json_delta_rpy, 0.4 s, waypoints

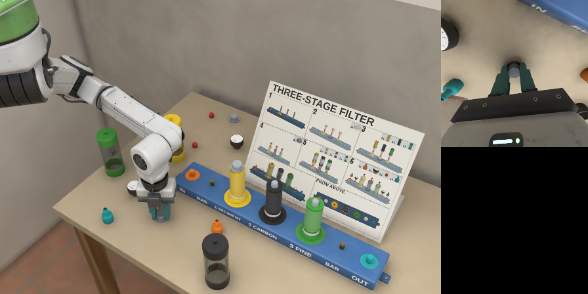R 492 -148 17, 0 0 -100, 39 -92 0, 25. Base. Camera -144 -689 1002, 65 35 -68, 45 -89 -3

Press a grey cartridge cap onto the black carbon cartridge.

{"arm": {"position": {"x": 0.6, "y": -2.2, "z": 19.7}, "grip": 0.13}}
